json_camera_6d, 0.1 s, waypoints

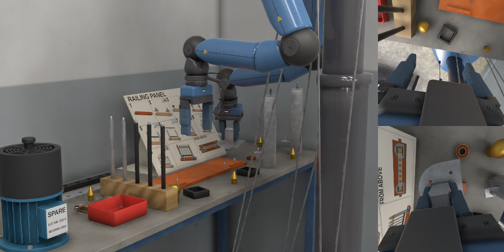R 152 37 2058, 9 91 41, 95 5 -31, 37. L 22 5 1602, 1 99 17, 60 -14 79, 94. Base. Camera 483, -1 -99 -17
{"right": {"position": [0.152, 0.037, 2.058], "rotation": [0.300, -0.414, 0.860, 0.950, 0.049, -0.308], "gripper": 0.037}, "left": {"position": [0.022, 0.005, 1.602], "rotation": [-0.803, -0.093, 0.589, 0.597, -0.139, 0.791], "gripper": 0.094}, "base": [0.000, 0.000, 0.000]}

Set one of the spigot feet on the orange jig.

{"right": {"position": [0.129, 0.068, 2.018], "rotation": [0.556, -0.391, 0.733, 0.816, 0.091, -0.570], "gripper": 0.000}, "left": {"position": [0.022, 0.006, 1.603], "rotation": [-0.803, -0.093, 0.589, 0.597, -0.139, 0.790], "gripper": 0.094}, "base": [-0.001, 0.000, 0.000]}
